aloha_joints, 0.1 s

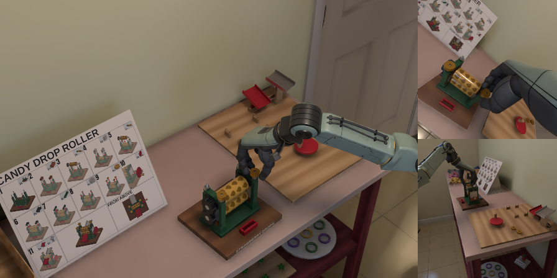R joints -42 13 102 -24 -86 38, 538 321 172, 0 -1 -100, 100 -1 0, 27, tips 20 33 148, 31 80 151, 8 79 150, -14 52 68. Torso joints 829. Base. Camera -197 1321 1358, 51 -56 -66, -74 -67 0
[-0.736, 0.221, 1.777, -0.424, -1.504, 0.660, 0.23, 0.020, 0.033, 0.148, 0.031, 0.080, 0.151, 0.008, 0.079, 0.150, -0.014, 0.052, 0.068, 0.829, 0.000, 0.000, 0.000]

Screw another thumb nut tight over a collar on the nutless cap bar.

[-0.658, 0.186, 1.824, -0.223, -1.403, 0.335, 0.23, 0.020, 0.033, 0.148, 0.031, 0.080, 0.150, 0.007, 0.080, 0.150, -0.014, 0.051, 0.074, 0.829, 0.000, 0.000, 0.000]
